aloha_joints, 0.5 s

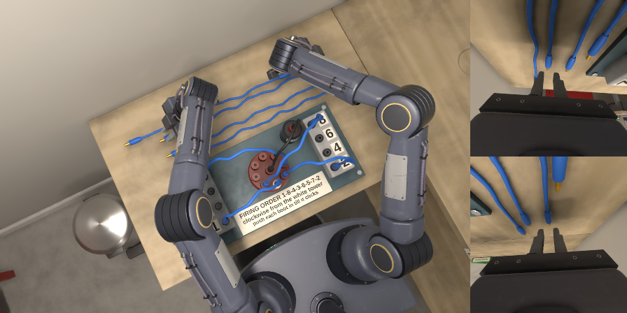R joints 5 55 19 69 -73 85 -55, 595 -303 52, 0 -60 -80, 100 0 0, 19. L joints -13 59 7 63 -55 84 -53, 595 179 53, -1 53 -85, -100 0 1, 19. Torso joints 513. Base. Camera 296 116 1138, 14 -7 -99, -44 -90 0
[-0.220, 1.030, 0.117, 1.105, -0.959, 1.473, -0.933, 0.17, 0.091, 0.959, 0.335, 1.207, -1.267, 1.489, -0.968, 0.17, 0.513, 0.000, 0.000, 0.000]

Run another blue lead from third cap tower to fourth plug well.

[-0.223, 1.058, 0.105, 1.093, -0.971, 1.467, -0.921, 0.17, 0.088, 0.978, 0.324, 1.204, -1.279, 1.478, -0.953, 0.17, 0.513, 0.000, 0.000, 0.000]
